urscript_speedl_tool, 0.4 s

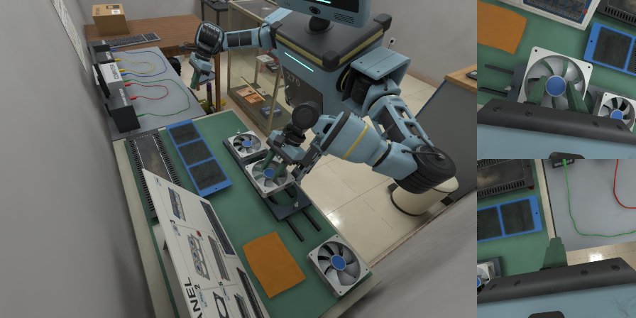R -172 505 871, -36 91 -21, -51 0 86, 0. L 128 537 431, -36 90 -25, -54 1 84, 39. Base. Camera 1515, 4 75 67, 100 -5 0

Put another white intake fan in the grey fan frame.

speedl(in_tool([0.000, 0.000, 0.000, 0.00, 0.00, 0.00]), a=5) # right
rq_move(254) # right
speedl(in_tool([-0.101, 0.175, -0.017, 0.00, 0.01, 0.02]), a=5) # left
rq_move(186) # left
set_base([0.000, 0.000, 0.000])
